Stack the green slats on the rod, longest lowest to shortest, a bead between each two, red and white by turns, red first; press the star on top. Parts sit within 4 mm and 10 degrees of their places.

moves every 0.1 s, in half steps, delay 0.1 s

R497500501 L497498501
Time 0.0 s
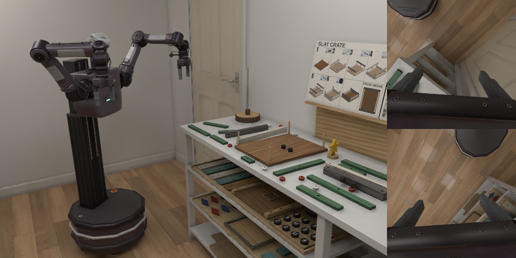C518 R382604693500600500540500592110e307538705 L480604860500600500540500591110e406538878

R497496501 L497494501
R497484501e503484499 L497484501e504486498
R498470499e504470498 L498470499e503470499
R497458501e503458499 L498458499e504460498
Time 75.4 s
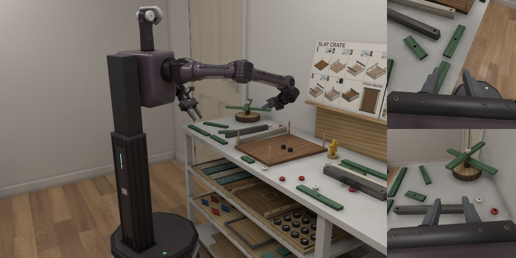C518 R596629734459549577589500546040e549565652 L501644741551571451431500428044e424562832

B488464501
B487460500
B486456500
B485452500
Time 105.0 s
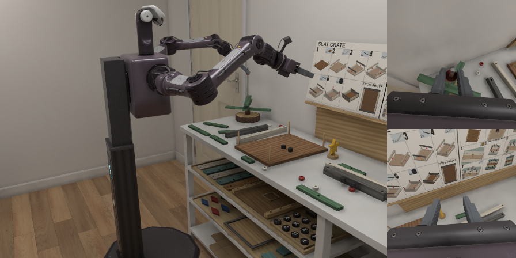C518 R612564610590543513514500401044e500563553 L582594809571571500501500400021e459544788

L497608501
L497606501
L496600500
L496590500
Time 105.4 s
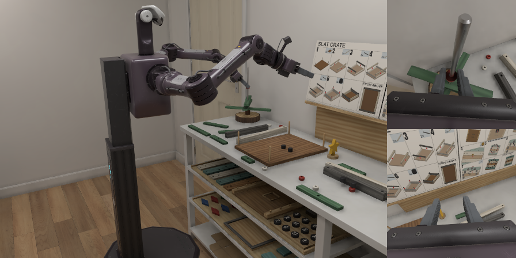C518 R612564610590543513514500401044e500563553 L582617809571571500501500400021e459554790

L497566501
L497540501
L496520500
L496510500502500501523
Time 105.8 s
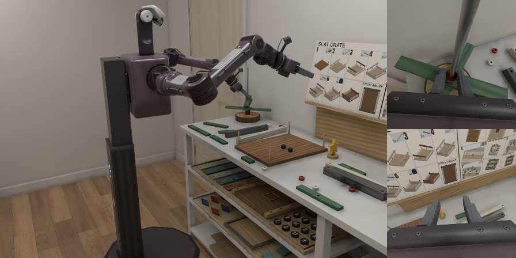C518 R612564610590543513514500401044e500563553 L582630809571570500500500400021e461561791

L497506501
L497504501
hold
hold
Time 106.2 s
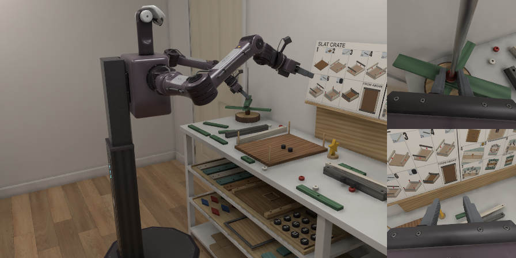C518 R612564610590543513514500401044e500563553 L582632809571571501500500400028e461562790

hold
hold
hold
L498498499
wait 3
R494508494500496500500 L487490499e497490501
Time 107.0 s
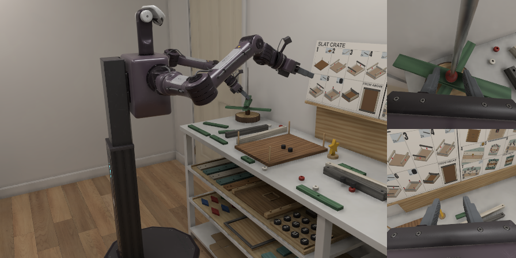C518 R612564610590543513514500401044e500563553 L582632809571571501500501400044e461562790

R490520485499490502500 L473480499498500499500
R481538473500482504500 L452462500
R474556465499476506500 L430452497
R468568463498470508500 L417460485500510500500
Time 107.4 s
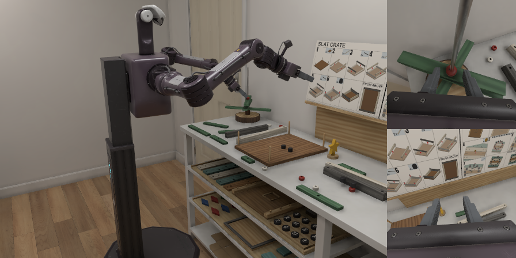C518 R611569607587544519522500402044e494564550 L577628809571571500500500400044e455558793

R465578469497466510500 L412482473500520500500
R464580475495466509500 L413512462499528502500
R462582481495466509500 L418532454499534502500
R460584489495466509500e480506495 L418540449500538500500
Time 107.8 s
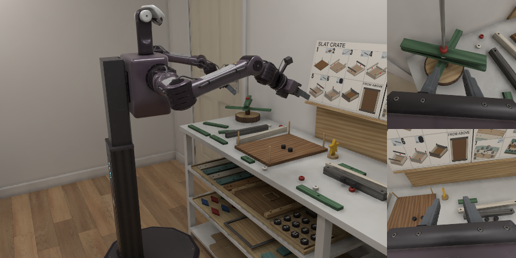C518 R604586600577551538544499410044e481565546 L558623804570571492488500401044e436557798

R456584496495466509500 L417538448500538500500
R451584502496468507500 L417536448499538502500
R448588507493468508500 L417538448497538501500
R447588512493466508500 L414540449498538499500
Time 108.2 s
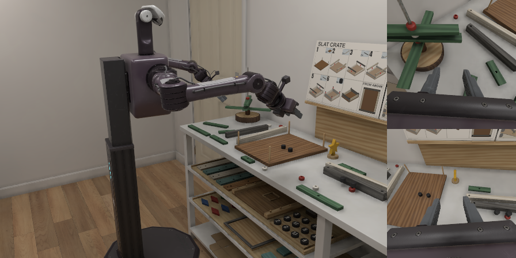C518 R595605599562557554566500425044e476565545 L541631793565571473461500408044e422561799

R448586514493466508500 L415538452500536500500
R446588513492468507500 L415538452500536500500
R447588512493468505500 L416538450499538502500
R447588512493466505500 L414538449499538502500
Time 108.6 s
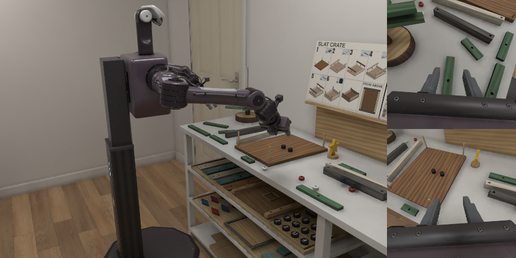C518 R583625601544563564582500443044e478564545 L523640782556571456437501422044e412565798

R447586512491466504500 L415536452500536500500
R450580511491470504500 L419534456500534500500
R454572508491474504500 L429530460500532500500
R467552506494480503500 L445522471499524502500
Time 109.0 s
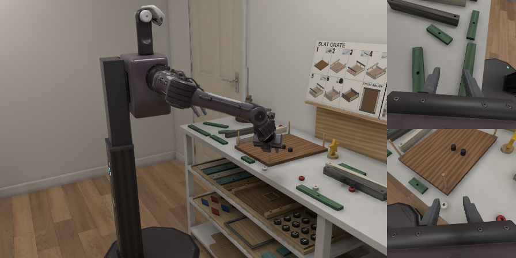C518 R572644604525568569594500466044e483564546 L505648771541571443419501442044e406567797

R479532504497486501500 L467512481499514502500
R490514501 L483506493500506500500
L492502498
hold
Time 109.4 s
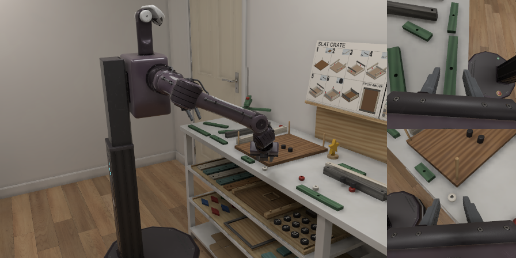C518 R567652605517570569597500476044e487565547 L497652766534571438412500452044e405568797

hold
hold
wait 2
R500498500
hold
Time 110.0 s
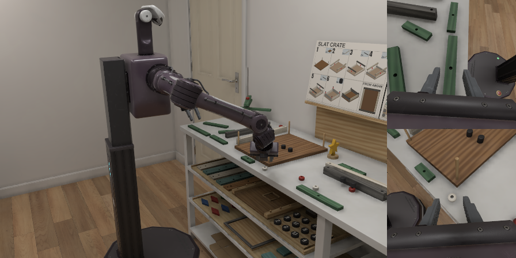C518 R568652605517570569597500476044e487565547 L496652766534571438412500452044e405568797

hold
hold
R500504504 L501504494
R502512513 L505514487
R504526525 L511526476
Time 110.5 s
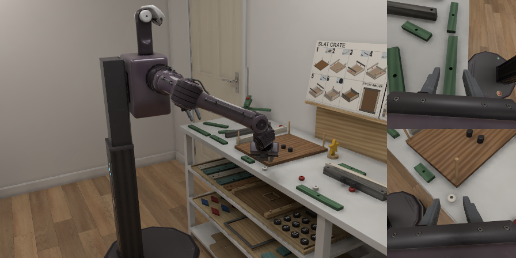C518 R568653605517570569597500476044e488565547 L497653765534571438412500452044e405568797

R505536535 L517536470
R505544532 L514542471
R503544523 L510544478
R500534512498500499500 L504534489
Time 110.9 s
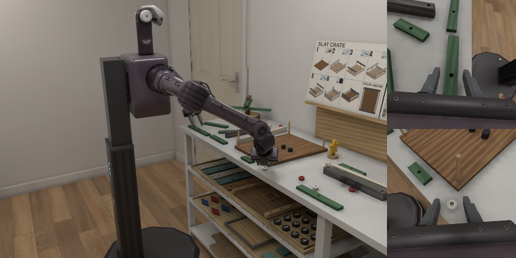C518 R569661612517570569597500476044e493568549 L500661760533571438412500452044e412568798

R498522503 L500522496
R498508499 L498510499
hold
L497498501
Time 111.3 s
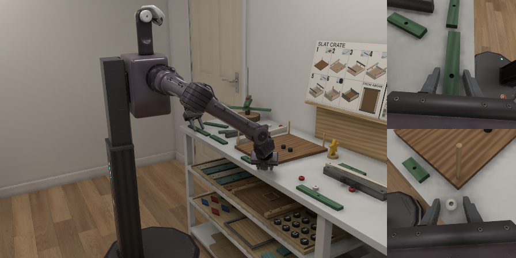C518 R570666613517571568597500476044e496570551 L501666759534571438412500452044e416569799

R497500501500500500460 L497498501500500500460
R497500501500500500460 L499498502500500500460
R497498501500500500460 L500498500500500500460
L498500499
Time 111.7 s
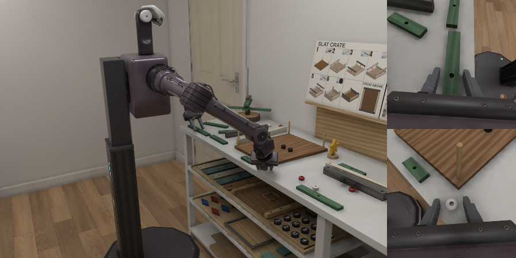C518 R570666613517571568597500476044e496570551 L501665759534571438412500452043e416569799

R500498500 L498500499500500500464
R500498500500500500471
hold
hold
hold
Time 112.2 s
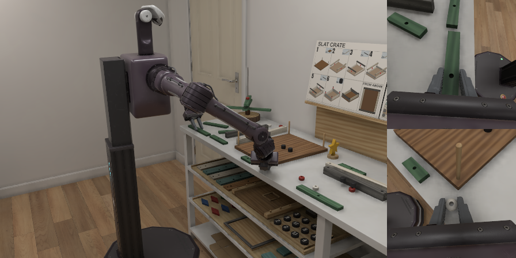C518 R570666613517571568597500476022e496570551 L501665759534571438412500452029e416569799

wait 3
L497486501
L497470501
L502442501500498500500
L506420501500496500500
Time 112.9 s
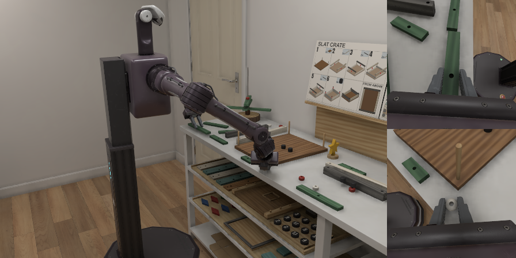C518 R570666613517571568597500476022e496570551 L501661759534571438412500452029e414568799

L526410508500490500500
L546410512500484500500
L560414516498478499500
L565418519498474499500
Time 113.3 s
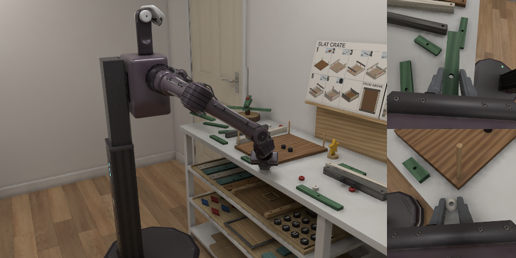C518 R570666613517571568597500476022e496570551 L509642761540571442417500444029e408567798

L567418520500472500500
L566418521500472500500
L566416521501474498500
L564418520501474498500
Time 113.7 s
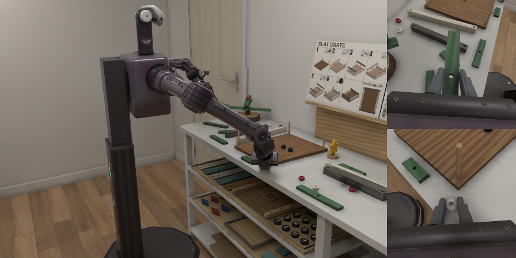C518 R570666613517571568597500476022e496570551 L524624766551571451431500428029e411565798

L566418521500472500500
L566418521500472500500
L564418520501474498500
L564418520501474498500e552464497
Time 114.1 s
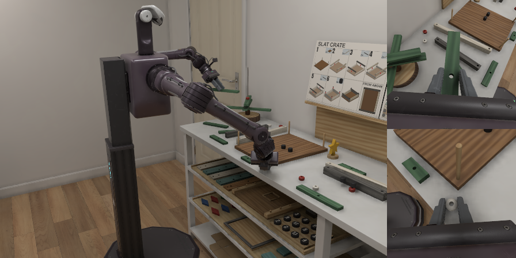C518 R570666613517571568597500476022e496570551 L539606770560571463447500415029e420560799

L563418522500472500500
L565418528500472500500
L564426536500472500500
L565432548501470498500
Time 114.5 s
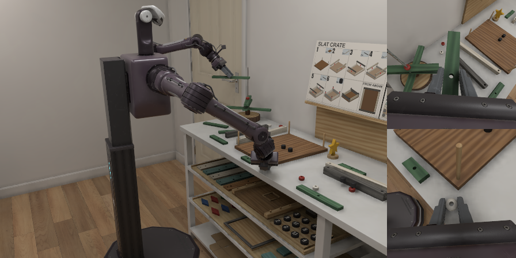C518 R570666613517571568597500476022e496570551 L553588776566571475466499406029e431552798

L563446563501468498500
L558456576501468498500
L549472583500470500500
L540484580502474501500
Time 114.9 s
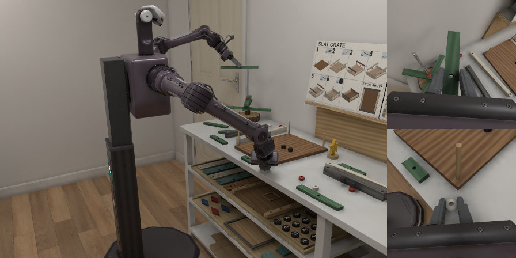C518 R570666613517571568597500476022e496570551 L567577790570571492489499401029e444546794

L526494560503482499500
L512500539501490498500
L501500519
hold
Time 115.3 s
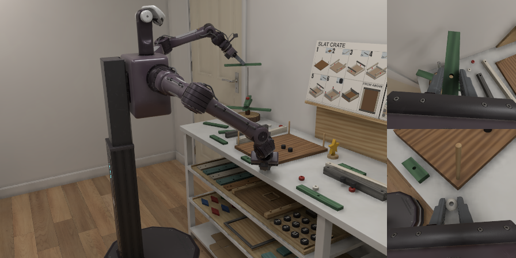C518 R570666613517571568597500476022e496570551 L573576802571571500501500400029e451543791

L497498501
L497500501
L499502502
L505502507
